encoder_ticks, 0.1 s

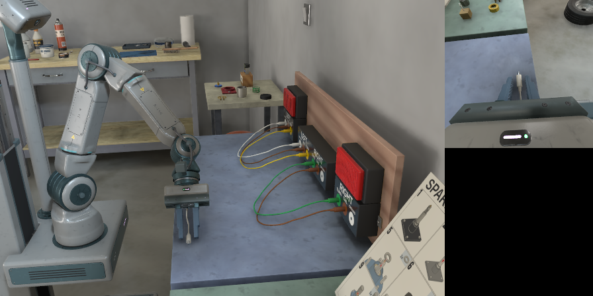R joints -40 18 -64 127 -47 36 106, 409 -265 16, 0 -71 -70, -100 0 0, 26. Torso joints 280. Base. Camera 457 -1149 589, 5 93 -37, 100 -6 -4
1598,2249,1320,3497,1511,2461,3254,26,280,0,0,2048

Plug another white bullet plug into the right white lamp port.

1599,2249,1321,3497,1511,2461,3254,0,280,0,0,2048
